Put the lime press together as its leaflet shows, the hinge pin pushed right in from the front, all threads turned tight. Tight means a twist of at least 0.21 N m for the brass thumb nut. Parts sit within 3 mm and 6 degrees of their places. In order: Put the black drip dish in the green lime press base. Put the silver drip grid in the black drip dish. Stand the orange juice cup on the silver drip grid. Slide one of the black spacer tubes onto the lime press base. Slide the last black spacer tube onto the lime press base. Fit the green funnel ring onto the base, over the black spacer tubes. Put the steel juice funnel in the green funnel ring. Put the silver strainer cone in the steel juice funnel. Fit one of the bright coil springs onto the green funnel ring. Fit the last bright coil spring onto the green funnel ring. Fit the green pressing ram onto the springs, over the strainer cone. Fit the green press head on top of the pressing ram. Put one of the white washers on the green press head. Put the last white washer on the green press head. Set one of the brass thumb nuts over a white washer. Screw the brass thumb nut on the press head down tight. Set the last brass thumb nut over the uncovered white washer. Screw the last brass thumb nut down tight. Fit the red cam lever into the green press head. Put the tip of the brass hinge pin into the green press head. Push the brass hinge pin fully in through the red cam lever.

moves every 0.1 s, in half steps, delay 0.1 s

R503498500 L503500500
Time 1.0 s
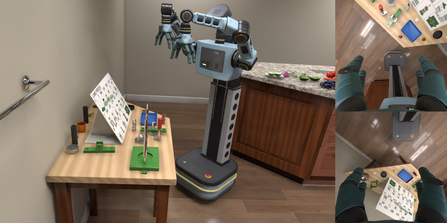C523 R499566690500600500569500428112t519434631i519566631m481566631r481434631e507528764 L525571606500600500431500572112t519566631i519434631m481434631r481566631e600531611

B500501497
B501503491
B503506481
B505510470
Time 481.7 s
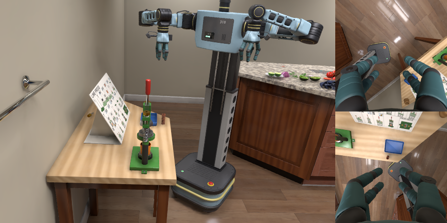C523 R493572618500600500482500598034t518475631i519525631m481525631r481475631e468527687 L604560584501600500429501430054t518535631i519465631m481464631r481535631e679525587

B518433519
B518433519
B517435518
B516438518
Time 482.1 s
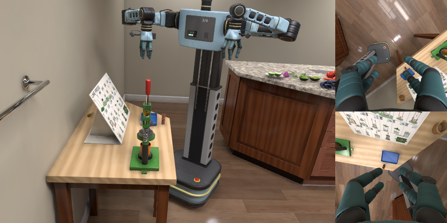C523 R470572621500600501476499597034t518475631i519525631m481525631r481475631e441527689 L583560594501600500433501426054t518535631i519465631m481464631r481535631e658525602

B515443516
B513450514
B510459511
B508469509
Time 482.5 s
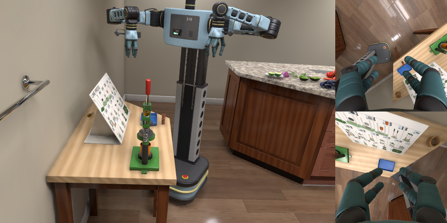C523 R450572624500600500472500596034t518475631i519525631m481525631r481475631e418527691 L564560602501600500436501423054t518535631i519465631m481464631r481535631e639525613

B506479506
hold
hold
hold
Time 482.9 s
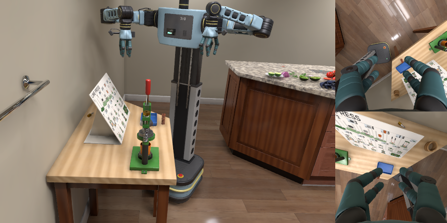C523 R444572625500600500471500596034t518475631i519525631m481525631r481475631e409527690 L558560604501600500437501422054t518535631i519465631m481464631r481535631e631525618

hold
hold
hold
hold
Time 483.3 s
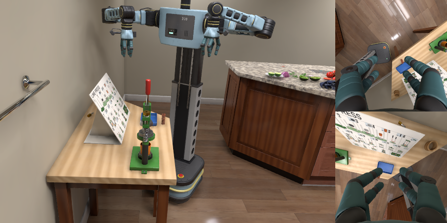C523 R446572624500600501471499596034t518475631i519525631m481525631r481475631e409527691 L560560603500600500437501422054t518535631i519465631m481464631r481535631e632525617

hold
hold
hold
hold
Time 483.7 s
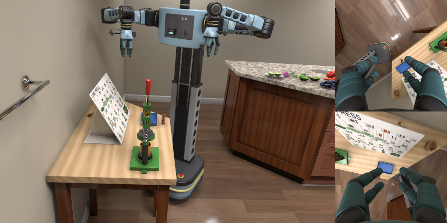C523 R445572624500600501471499596034t518475631i519525631m481525631r481475631e409527691 L559560603501600500437501422054t518535631i519465631m481464631r481535631e631525617

hold
hold
R500502503 L500502503
R500514503e501516499 L500514503e499516499
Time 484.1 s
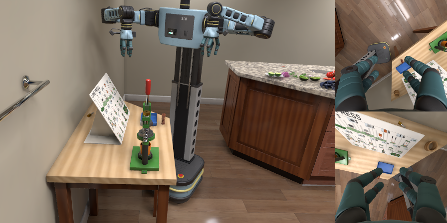C523 R445572624500600501471499596034t518475631i519525631m481525631r481475631e409527691 L559560603501600500437501422054t518535631i519465631m481464631r481535631e631525617

R500532503e501534499 L500532503e499534499
R500550503e501552499 L500550503e499552499
R500558503e501560499 L500558503e499560499
R500558503e501560499 L500558503e499562499
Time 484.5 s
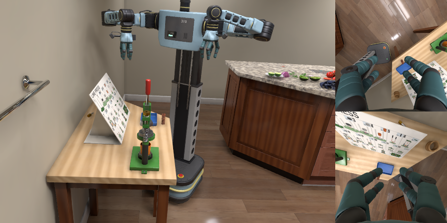C523 R445577624500600501471499596034t518475631i519525631m481525631r481475631e409531691 L559565603501600500437501422054t518535631i519465631m481464631r481535631e631529617

R500546503e501550499 L500546503e499548499
R500528503 Le499530499
hold
hold
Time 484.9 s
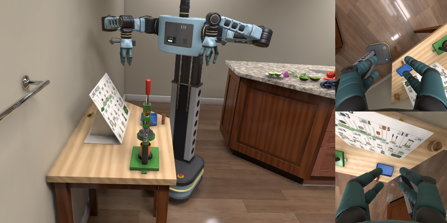C523 R445584624500600501471499596034t518475631i519525631m481525631r481475631e409539691 L559572603501600500437501422054t518535631i519465631m481464631r481535631e631537617

hold
R497502503500504500500i500499500r500502500
R480506505500524500500t500504500i500495500m500496500r500505500
R460510507500548500500
R443514509497568500500t500504500m500496500
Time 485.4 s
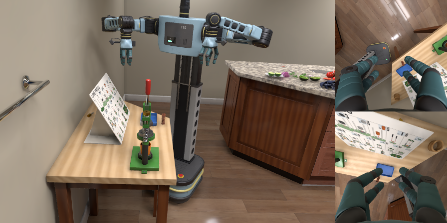C523 R445585624500600501473499596032t518476631i519524631m481524631r481477631e409540691 L559572603501600500437501422054t518535631i519465631m481464631r481535631e631537617

R435516509499578501500t500504499i500493498m500493498r500508497 L500500503
R432518509499582501500t500501500i500499500m500499500r500501500
R430518510500582500500t500505499i500491498m500492498r500509498
R430518510500584500500t500499501i500502501m500502501r500497501
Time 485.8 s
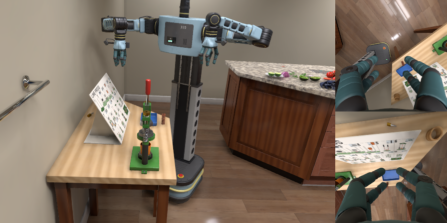C523 R435587625500600500511500599021t518481630i519518630m481518630r481483630e407541696 L559572603501600500437501422054t518535631i519465631m481464631r481535631e631537617

R432518511500584500500
R432518511500584500500
R433518510500582503500
R432520509500582503500
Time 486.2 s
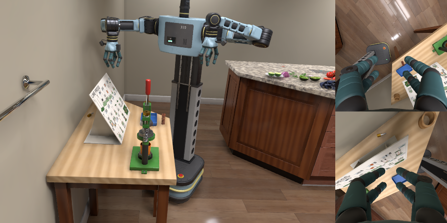C523 R425590626501600500554500584023t518480631i519519631m481519631r481481631e406542701 L559572603501600500437501422054t518535631i519465631m481464631r481535631e632537617

R432522509501582501500e496498517
R433524510500584500500
R435524509500584500500
R436528510499584501500
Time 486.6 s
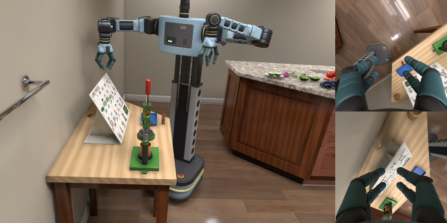C523 R414594628500600500585499553024t518480631i519520631m481520631r481480631e406543704 L559572603501600500437501422054t518535631i519465631m481464631r481535631e631537617

R437532509500582503500
R440536509500582503500
R444540508499582501500
R452546507499582501500
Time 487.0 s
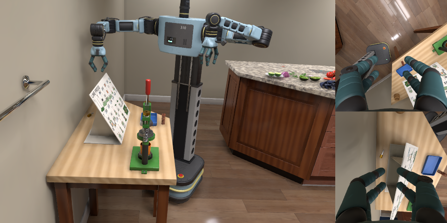C523 R404598629500600500599500510024t518480631i519520631m481520631r481480631e405544705 L559572603501600500437501422054t518535631i519465631m481464631r481535631e631538617

R460554507500580500500
R472564505500568500500
R483574505500552500500
R491582502499530501500
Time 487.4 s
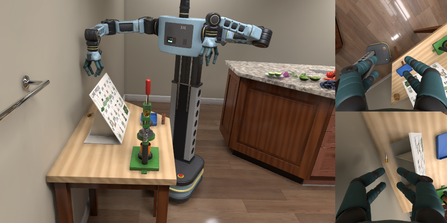C523 R397606629501600500595499468024t518480631i519520631m481520631r481480631e406547705 L559572603501600500437501422054t518535631i519465631m481464631r481535631e631538617

R497588503
R500594503
R501598504
R503602503
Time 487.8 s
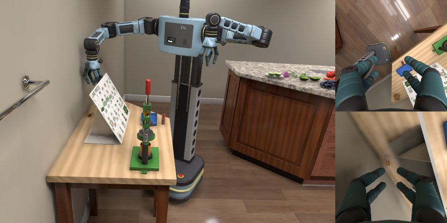C523 R395620629500600500589500455024t518480631i519520631m481520631r481480631e406551704 L559572603501600500437501422054t518535631i519465631m481464631r481535631e631538617

R503604503499502501500
R501604501499506501500
R501600501499512501500
R501590501499526501500
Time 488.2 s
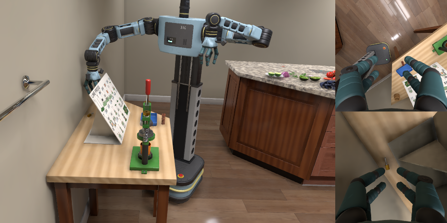C523 R396636629500600500589500454024t518480631i519520631m481520631r481480631e408557701 L559572603501600500437501422054t518535631i519465631m481464631r481535631e631538617

R500578503499542501500e517530474
R497568500499554501500
R493560498500562500500
R490556498500562500500
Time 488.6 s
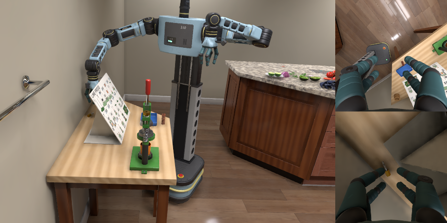C523 R395650629500600500579500439024t518480631i519520631m481520631r481480631e411562697 L559572603501600500437501422054t518535631i519465631m481464631r481535631e631537617

R486548497500558500500
R487538498499548501500
R489528500499534501500
R493516501500520503500
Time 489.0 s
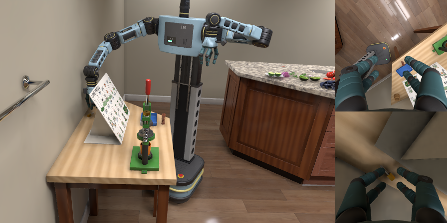C523 R393658629501600500556500417024t518480631i519520631m481520631r481480631e414567693 L559572603501600500437501422054t518535631i519465631m481464631r481535631e632537617

hold
hold
hold
hold
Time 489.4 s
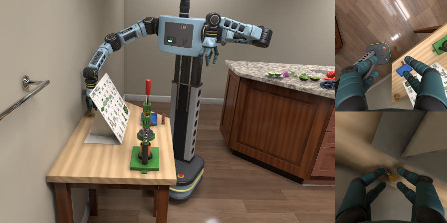C523 R392660628500600500549500413024t518480631i519520631m481520631r481480631e415568692 L559572603501600500437501422054t518535631i519465631m481464631r481535631e632537617

hold
hold
R501498501
R503498500
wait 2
R500500500t501505500i500495500m500496500r500505500
R499504499
R499508496499502499500t500505500i500495500m500496500r500505500
R500512494t500505500i500495500m500496500r500505500
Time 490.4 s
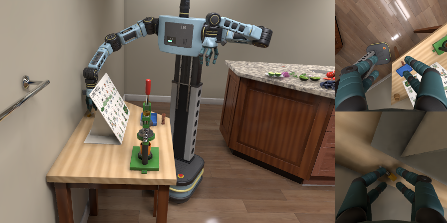C523 R392660628500600500549500413017t519483631i519517631m481518631r481483631e415568691 L559572603501600500437501422054t518535631i519465631m481464631r481535631e632537617

R500512497t500505500i500495500m500496500r500505500
R500514497t500504500m500496500r500504500
R500514500m500496500
R501514501t500503498i500495498m500496498r500505498
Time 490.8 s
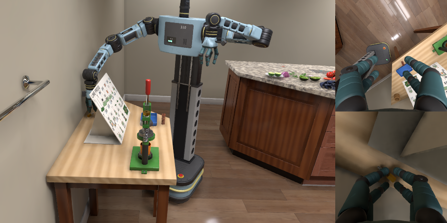C523 R392662627501600500548500412006t519489631i519511631m481513631r481489631e417569689 L559572603501600500437501422054t518535631i519465631m481464631r481535631e632537617

R501512501t500501500i500499500m500498500r500501500
R501512501
R501514501t500499501
R501514501
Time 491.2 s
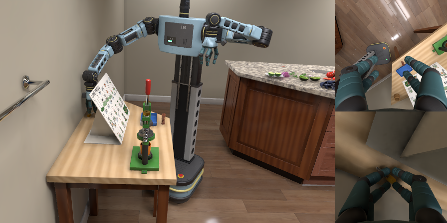C523 R392665627501600500548500412003t519491631i519509631m481510630r481491631e418571688 L559572603501600500437501422054t518535631i519465631m481464631r481535631e632537617

R500514503
R501512501
R501498501
Rr500498501
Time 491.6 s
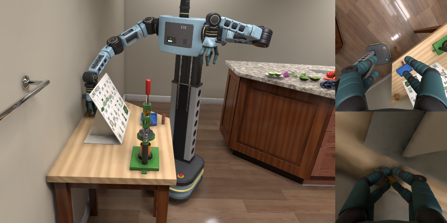C523 R392666627500600500548500412003t519490631i519510631m481510631r481491630e420572687 L559572604501600500437501422054t518535631i519465631m481464631r481535631e632537617

hold
R500498503
Rr500498501
hold
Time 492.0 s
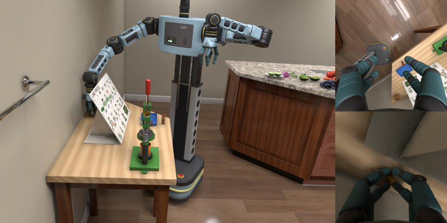C523 R392666627500600500548500412003t519490631i519510631m481510631r481491631e419572687 L559572603501600501437501422054t518535631i519465631m481464631r481535631e631537617

Rr500498501
Rr500498501
hold
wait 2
R501502501
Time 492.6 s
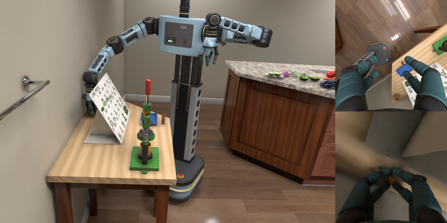C523 R392666627500600500548500412003t519490631i519510631m481510631r481490631e419572687 L559572603501600500437501422054t518535631i519465631m481464631r481535631e632537617

R501502504
R502502509
R504500516
R505502526
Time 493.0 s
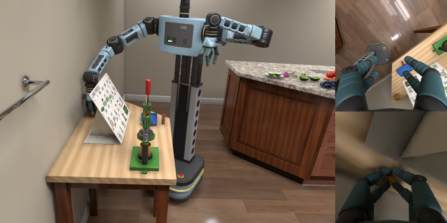C523 R392666627500600500548500412003t519490631i519510631m481510631r481490631e419572687 L559572603501600500437501422054t518535631i519465631m481464631r481535631e632537617

R506502536
R507502540m500499500
R507500543r500500501
R508500544r500501500
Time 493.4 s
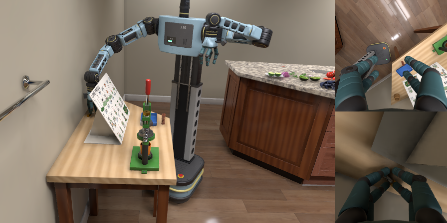C523 R393667632500600500548500412003t519490631i519510631m481511631r481489632e416571692 L559572603501600500437501422054t518535631i519465631m481464631r481535631e632537617

R508500544
R508502541r500501499
R508502541
R508502541
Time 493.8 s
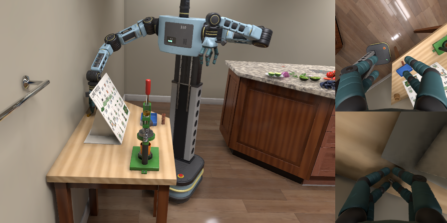C523 R394667638500600500548500412003t519490631i519510631m481510631r481490631e413569699 L559572603501600500437501422054t518535631i519465631m481464631r481535631e632537617

R508502541
R508504541
R510504540
R510502540
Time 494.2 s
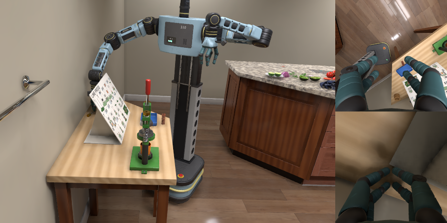C523 R395668644500600500548500412003t519490631i519510631m481510631r481490631e412568704 L559572603501600500437501422054t518535631i519465631m481464631r481535631e632537617

R511502541
R513502540
R514504542
R514504542
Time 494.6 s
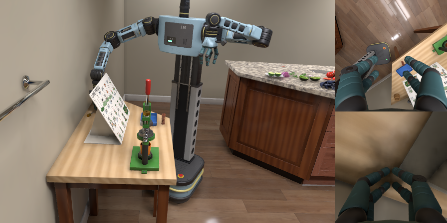C523 R397668650500600500548500412003t519490631i519510631m481510631r481490631e410567710 L559572603501600500437501422054t518535631i519465631m481464631r481535631e631537617

R515504540
R515502540
R515502540
R515502540
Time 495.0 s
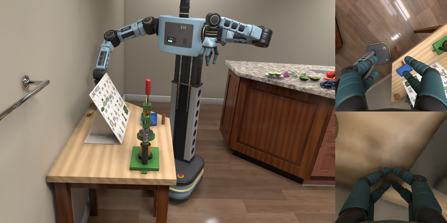C523 R399669657500600500548500412003t519490631i519510631m481510631r481490631e409565715 L559572603501600500437501422054t518535631i519465631m481464631r481535631e631537617

R517504539
R517504539
R515504537
R512502527
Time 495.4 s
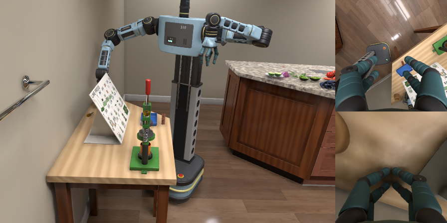C523 R401669663500600500548500412003t519490631i519510631m481510631r481490631e409564719 L559572603501600500437501422054t518535631i519465631m481464631r481535631e631537617

R506500516
hold
hold
hold
R499488496500496500500t500494500i500506500m500506500r500494500
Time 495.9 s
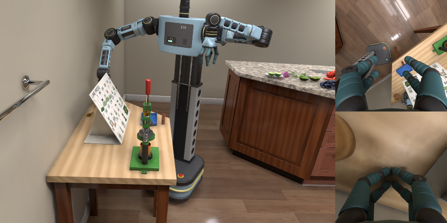C523 R402670665500600500548500412003t519490631i519510631m481510631r481490631e409563721 L559572603501600500437501422054t518535631i519465631m481464631r481535631e631537617

R496478487500494500500t500492500i500508500m500508500r500492500
R494468479500492500500
R491468473501490499500
R489470464501486499500
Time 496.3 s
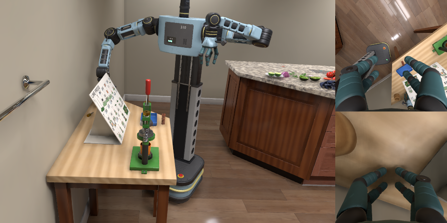C523 R402667663500600500551500414018t519483631i519517631m481517631r481483631e409562721 L559572604501600500437501422054t518535631i519465631m481464631r481535631e631537617

R486476453503480497500
R481484436503474497500
R476490421503468497500
R472496411503464497500
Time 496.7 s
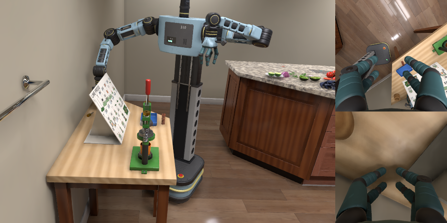C523 R399663655502600502560500420019t519482631i519518631m481518631r481482631e409563717 L559572604501600500437501422054t518535631i519465631m481464631r481535631e631537617

R471498410503464497500
R475500417503466497500
R479498430501472499500
R485498448501480499500
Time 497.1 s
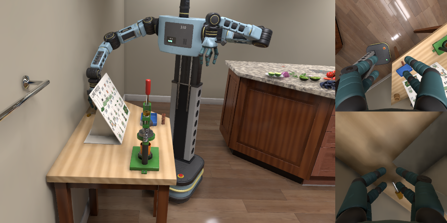C523 R395663642504600504574500432019t519482631i519518631m481518631r481482631e411567703 L559572603501600500437501422054t518535631i519465631m481464631r481535631e631537617

R491498467500486500500
R495500483
hold
hold
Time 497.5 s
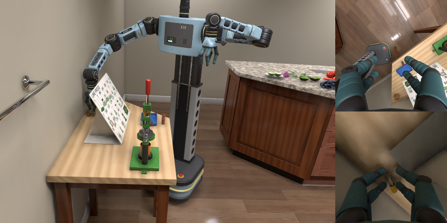C523 R393663636504600505579500438019t519482631i519518631m481518631r481482631e414569695 L559572603501600500437501422054t518535631i519465631m481464631r481535631e632537617

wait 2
R500500503
R498504504
R497508506
R497510506
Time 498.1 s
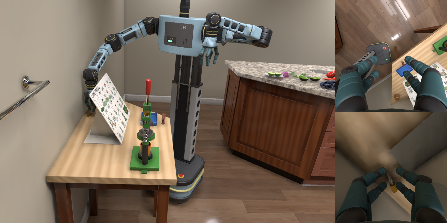C523 R393664636504600505579500439019t519482631i519518631m481518631r481482631e415569695 L559572603501600500437501422054t518535631i519465631m481464631r481535631e632537617

R498512504
R500514503
R501514501
R500514503
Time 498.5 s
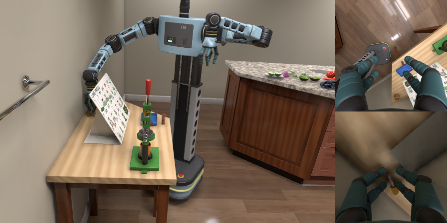C523 R392666636504600505579500439019t519482631i519518631m481518631r481482631e415570694 L559572603501600500437501422054t518535631i519465631m481464631r481535631e632537617

R501512501
R500514503
R501514501
R501514501
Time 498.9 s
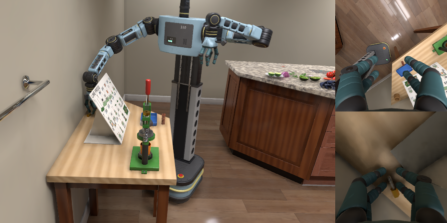C523 R392668636504600505579500439019t519482631i519518631m481518631r481482631e417572693 L559572603501600500437501422054t518535631i519465631m481464631r481535631e632537617

R501512501
R501512501
hold
R501498501
